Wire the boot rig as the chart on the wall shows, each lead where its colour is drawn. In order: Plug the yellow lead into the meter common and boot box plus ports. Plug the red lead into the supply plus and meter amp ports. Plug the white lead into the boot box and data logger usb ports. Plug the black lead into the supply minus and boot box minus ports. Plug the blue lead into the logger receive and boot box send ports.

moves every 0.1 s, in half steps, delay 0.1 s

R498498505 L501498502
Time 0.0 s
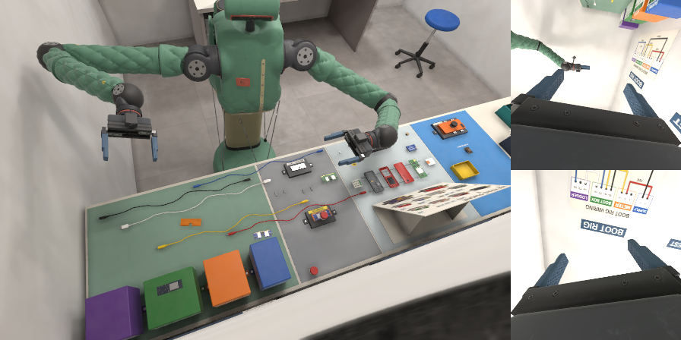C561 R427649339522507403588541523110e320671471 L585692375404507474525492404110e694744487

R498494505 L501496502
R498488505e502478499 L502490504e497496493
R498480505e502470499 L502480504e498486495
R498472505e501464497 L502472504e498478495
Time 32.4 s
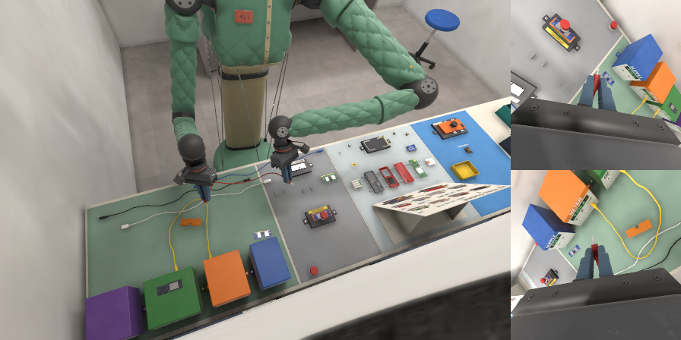C561 R469720337514588454406527522010e427744460 L541717356520583447428476435010e652651409

R507560468499476512500 L390488491501520493500
R512566464499476512500 L407502485503520492500
R512566464497476512500 L430522477506518493500
R513564466497476512500 L461550467508518494500
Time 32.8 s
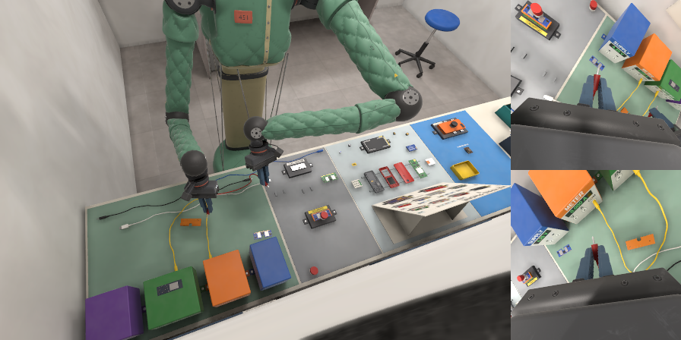C561 R471734329514589456402518504010e421742458 L521718352517583447418482446010e634652398

R513562466497476512500 L485570458508518494500
R517562464497476512500 L502586451510518493500
R514564463497476512500 L509594448510518493500
R512566464499476512500 L511594447511518495500
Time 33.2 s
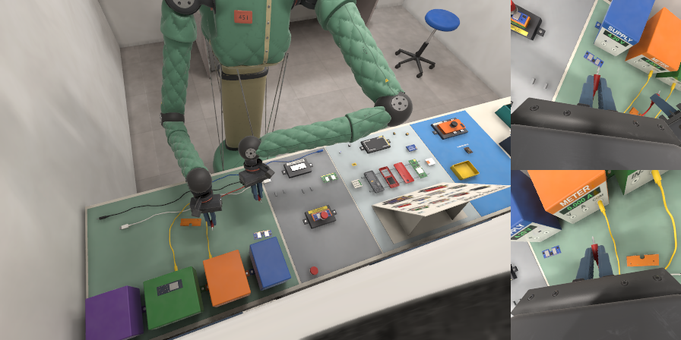C561 R474748321514589457401509487010e417740454 L519736341515586451411490456010e629656396

R512564464499476512500 L511594447511518495500
R512558464498480510500 L512590449511518495500
R512554464497486508500 L512590449510516493500
R515546465498492505500 L514580448506512495500
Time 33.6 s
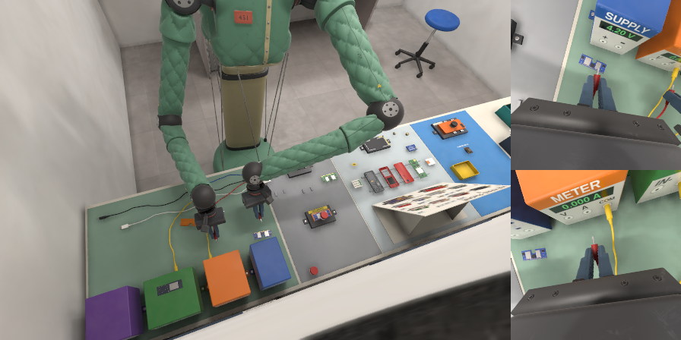C561 R476762312513590458404502473010e416738448 L521756329513589456406498467010e624661395

R515536465499496503500 L514570450505508498500
R513524470500498500500 L515550456
R511512475 L516530462500502500500
R507502486 L511512475
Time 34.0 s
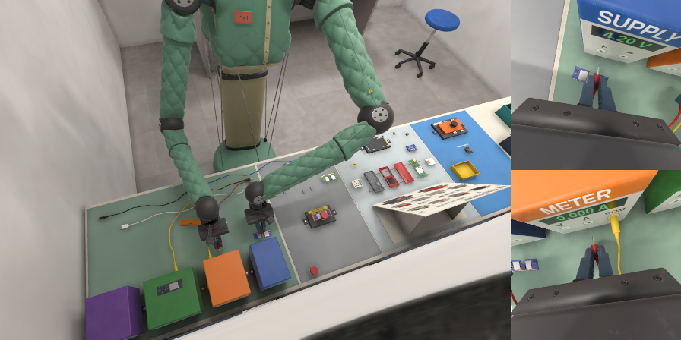C561 R478769305513590459404501471010e420737443 L524768319513590458404500471010e619665395

R504498494 L506502489
L502496499
R503496501 L501496502
hold
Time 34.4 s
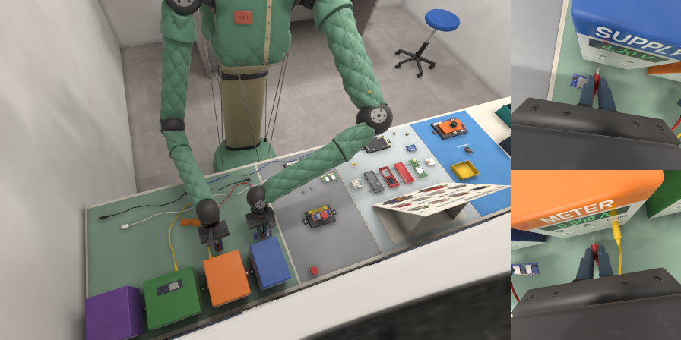C561 R479769304514590459404501471010e420736442 L524769317513590458404500471010e618665395

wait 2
R501496502
R503494503 L503496503
L506498504
hold
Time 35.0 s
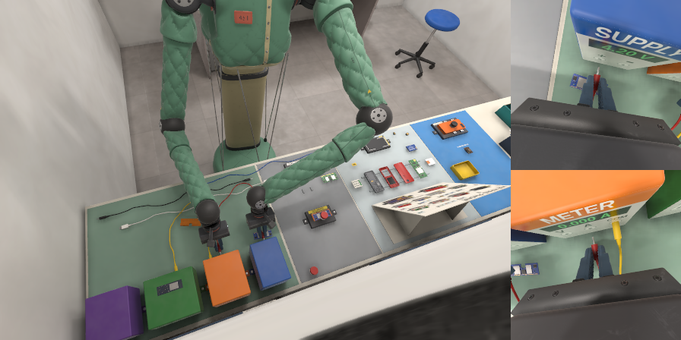C561 R479769304514590459404501471010e421736442 L525769317513590458404500471010e619665395

hold
hold
R503496497 L501494497
R505496491 L503494492
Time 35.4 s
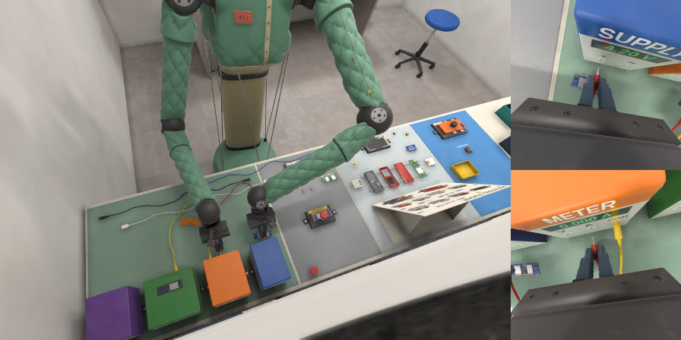C561 R479769304514590459404501471010e421736442 L525769317513590458404500471010e618665395

R507496486499500503500 L503494488502500499500
R507498486 L505496487
R508496483 L506494484
R506496484 L508496483
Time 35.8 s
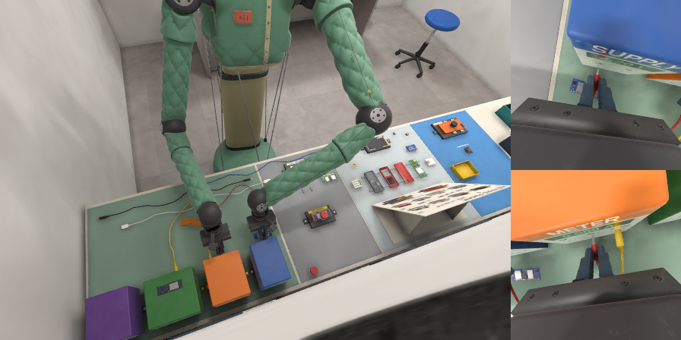C561 R480769300512590458404500471010e423735438 L526769314513590459404501471010e617664394

R507494481 L509496481
R508496479 L509496476
R508496479 L508496479
R507496481 L507496477
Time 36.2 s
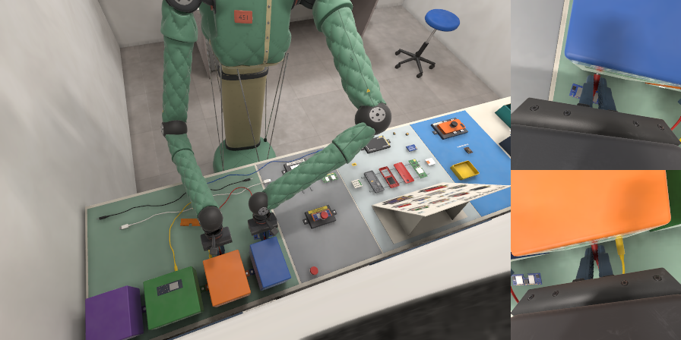C561 R481769297512591460404500471010e424734435 L527769311513591460404501471010e616664394

R506496484497502499500
hold
hold
R503496497 L501496497
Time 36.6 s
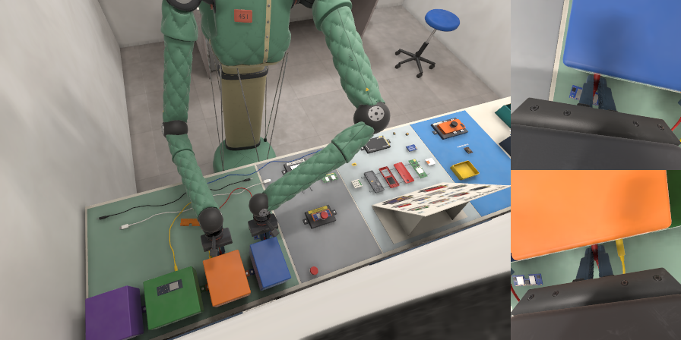C561 R481769297512591461404500471010e425734434 L527769311513591461404501471010e616664394

R501496506 L498496505
L499496507
R501496506
hold
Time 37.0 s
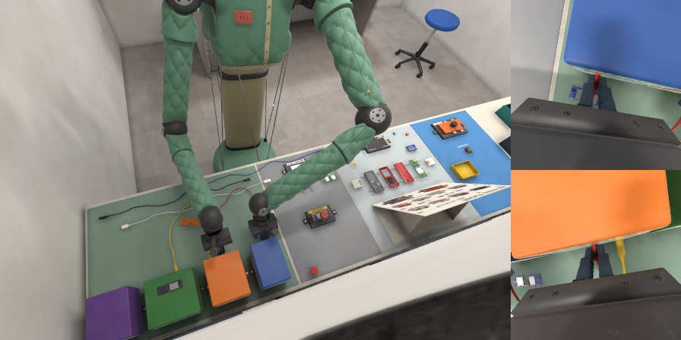C561 R481769297512590459404500471010e424735436 L527769311513590459404501471010e617664394

hold
hold
R501496506500500500517 L501494506498500501517
hold
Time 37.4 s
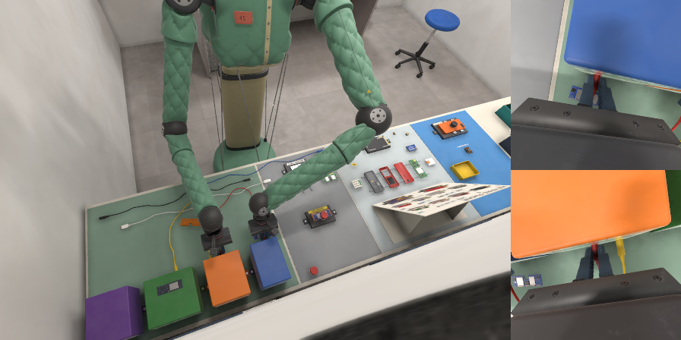C561 R481769297512590458404500471010e424735436 L527769311513590458404500471014e617664394

hold
L502496504
L501498502
hold
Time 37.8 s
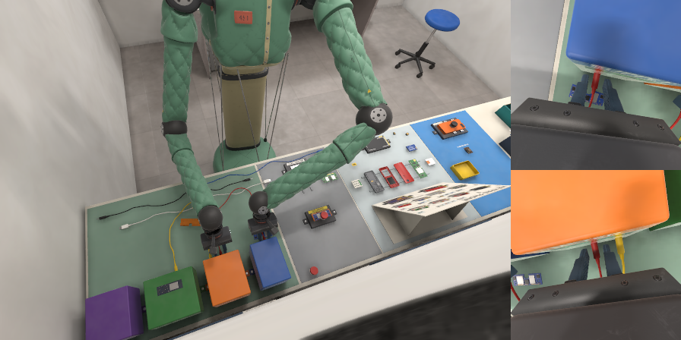C561 R481769298512590458404500471027e424735437 L526768312513590458404500471027e617664394

hold
R503496501
hold
hold
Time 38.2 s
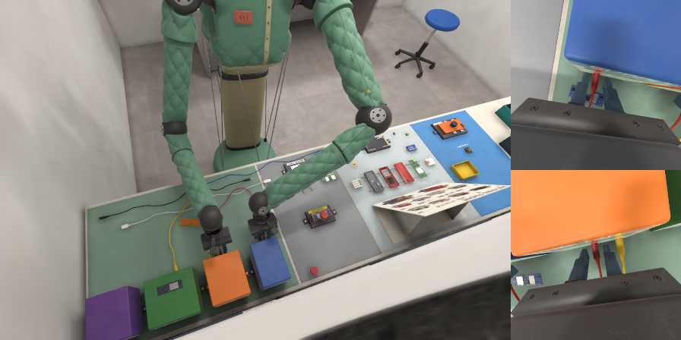C561 R481769297512590459404500471027e424735436 L526769311513590458404500471027e617664394

hold
R500492504 L501488506
R499486507 L499478512
R499474512 L498460519
R497464517 L495446527501500502500
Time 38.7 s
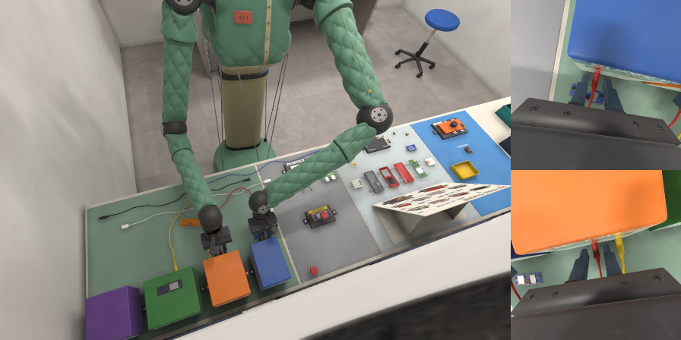C561 R481767298512590459404500471027e423735437 L526766313513590458404500471027e619662394

R495450522 L496436535503500507500
R493444527 L500442539504500514500
R493440532500504500500 L514460535505500526500
R494446536499508498500 L526486532507500539500
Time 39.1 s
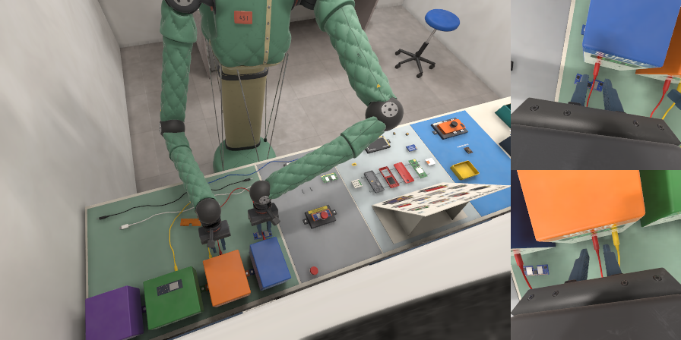C561 R479756304512590458404500472027e420735439 L526754320503592461405491471027e629657397

R497456537501516497500 L540506530506496548500
R496466539502524495500 L547514531506492552500
R496470539501528493500 L554516537502488554500
R492474541501532493500 L561510543499482551500
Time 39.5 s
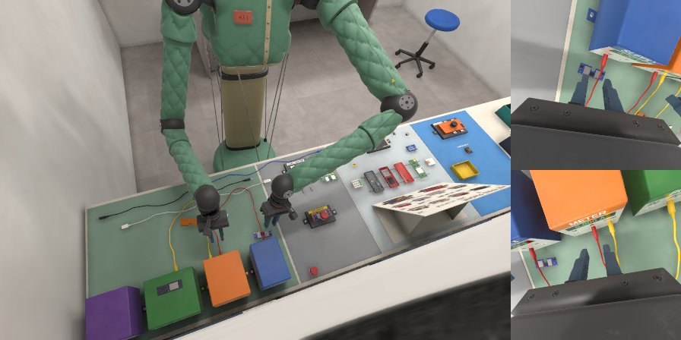C561 R478749311509590457401503485027e422738445 L534756326477590464413464466027e650664413

R494476545501534493500 L567504555498474545500
R494476545499534494500 L572500562498466538500
R493476547499534494500 L575496569499458531500
R492474545499534494500 L575490573499456522500
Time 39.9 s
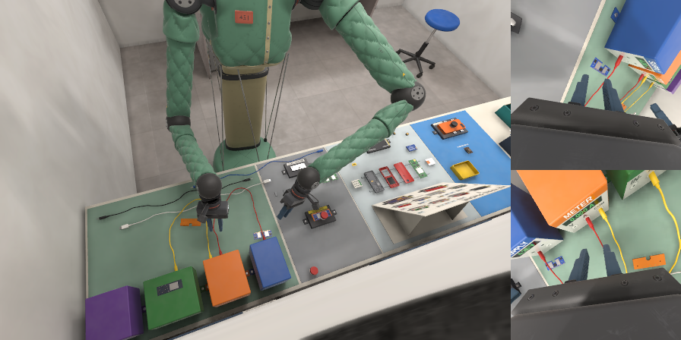C561 R477744320504590456401508509027e428742453 L548756337459579455437440451027e668674438

R493478543499534494500 L574484576502452514500
R492480541498534495500 L575482578507448506500
R492482536498534495500 L572480581511446500500
R493484532497534493500 L571476584512448497500
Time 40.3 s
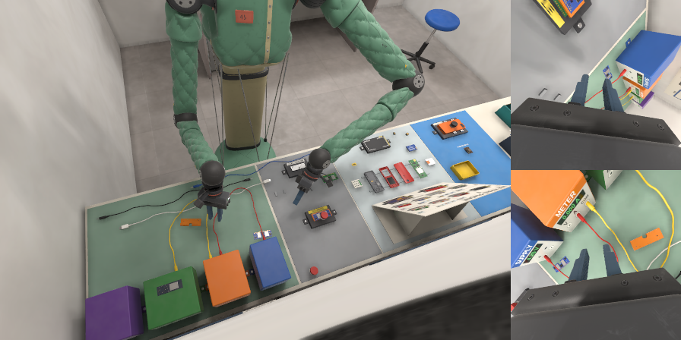C561 R476740329497589455407513533027e435745460 L565753353470578445464437431027e679680460

R493488523495532494500 L569474585514448492500
R495494518495532494500 L570474587518450487500e524486538
R494494511495534494500 L569472589520450486500
R495496509494534492500 L572470590521450484500
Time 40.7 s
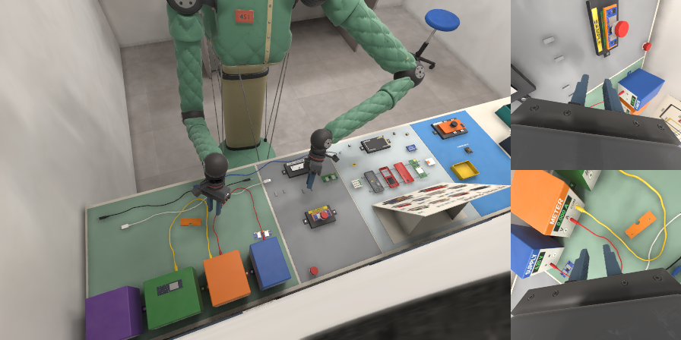C561 R475738333490588453418520554027e444747465 L580748371495585447489447416027e685678472

R497496508494534492500 L572470590522452481500
R496496506492532493500e542502505 L573470592524454480500
R495496504492532493500 L574470590521454477500
R494498505492532493500 L572472586517456475500
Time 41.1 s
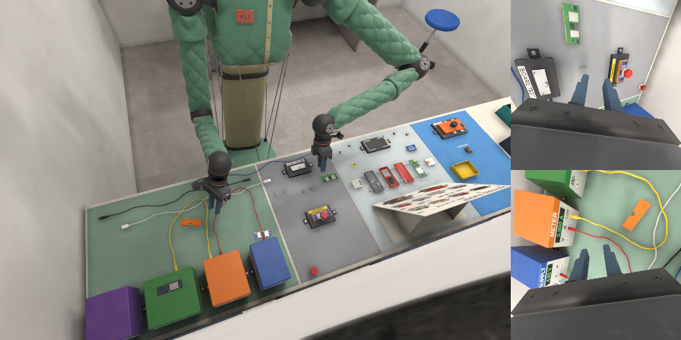C561 R475737334484586452434527570027e453748468 L596742389521591463514460409027e689674478

R495498504492530493500 L568474577514462474500
R495496504493526494500 L557478562512468477500
R497496503496518495500 L540484544507476481500
R496498502497512497500 L523490527505486487500
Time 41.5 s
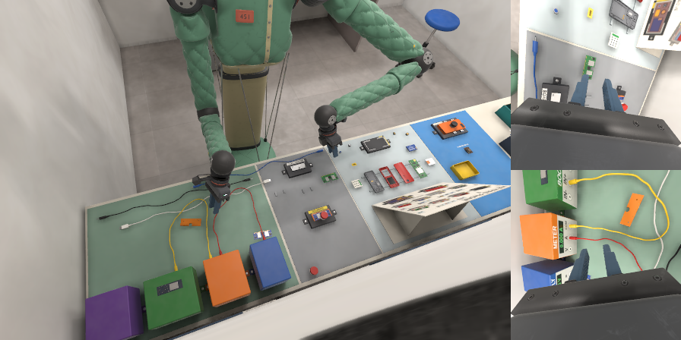C561 R474737335478585452452534581027e461748470 L609737404543588479532464412027e691672481

hold
L500496504501498497500
R496496502
hold
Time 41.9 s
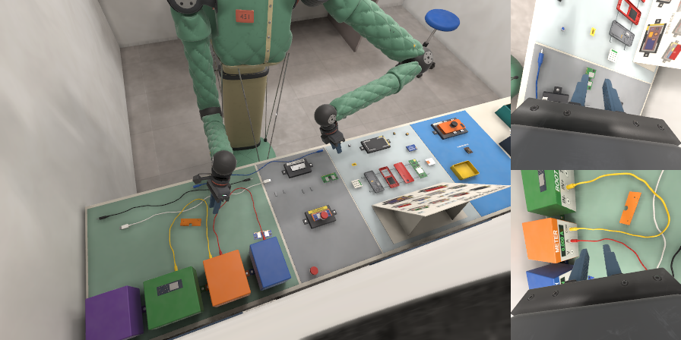C561 R474737335477585452455535582027e462748471 L611737406547586482534464413027e691672481

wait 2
R496498502 L496498502
R495498502
L495498502
R496498502 L496498502
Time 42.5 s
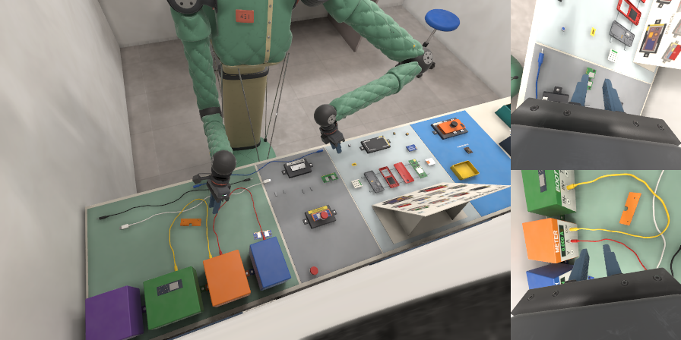C561 R474737335477585452455535582027e461749471 L611737406547586482534464413027e691672481

hold
hold
B500497499
B498489497
